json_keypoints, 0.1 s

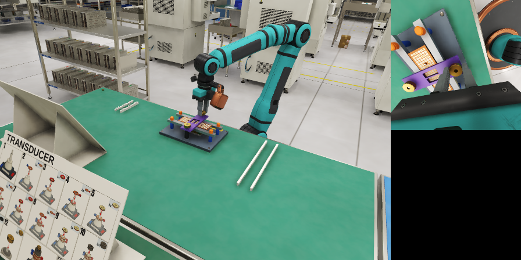R 304 -268 888, 0 0 -100, -85 52 0, 29. Camera 1453 -149 1460, -86 -11 -50, -16 99 6
{"arm": {"points": [304.9, -267.7, 1008.0, 325.4, -281.0, 888.0, 283.5, -255.3, 888.1]}}

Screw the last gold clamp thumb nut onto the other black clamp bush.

{"arm": {"points": [304.0, -266.8, 1007.3, 307.8, -277.0, 887.3, 301.2, -258.2, 887.2]}}
